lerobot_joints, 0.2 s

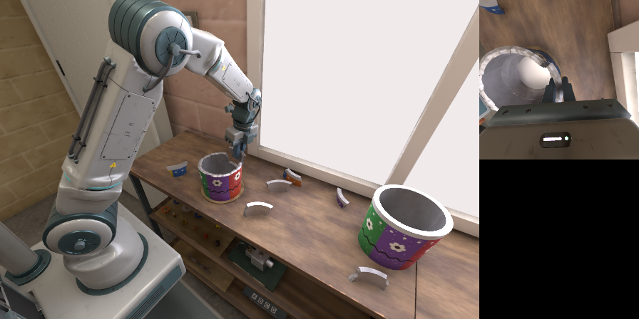R joints 30 30 30 105 -7 51 -77, 542 -28 118, -3 15 -99, 98 -20 -6, 13. Torso joints 462. Camera 35 -432 579, 63 50 -60, 61 -80 -2
{"j1.pos": 30.1, "j2.pos": 29.7, "j3.pos": 29.6, "j4.pos": 104.9, "j5.pos": -7.2, "j6.pos": 51.0, "j7.pos": -77.0, "grip.pos": 11, "t1.pos": 461.6}

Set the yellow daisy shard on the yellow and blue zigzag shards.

{"j1.pos": 30.2, "j2.pos": 29.5, "j3.pos": 29.7, "j4.pos": 105.5, "j5.pos": -7.1, "j6.pos": 50.7, "j7.pos": -76.9, "grip.pos": 0, "t1.pos": 461.6}
